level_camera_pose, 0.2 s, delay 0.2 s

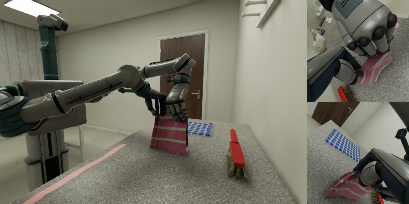R 21 137 609, 25 96 9, 65 -24 73, 0, tips 13 38 122, 21 50 120, 4 52 125, -13 48 119, -28 50 106. L 96 137 547, 25 96 9, 65 -23 73, 0, tips 15 -37 122, 20 -51 120, 5 -49 124, -12 -48 119, -28 -49 106. Camera 1193, 0 13 99, 100 0 0
R505534402525596509565476573000t500500500i500500500m500500500r500500500l500500500 L524534387525596509565477573000t500500500i500500500m500500500r500500500l500500500

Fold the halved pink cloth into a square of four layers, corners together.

R507531402528595512564472572000t510546468i497476486m502482490 L525531387528595512564472572000t503476490i500514494m500509495
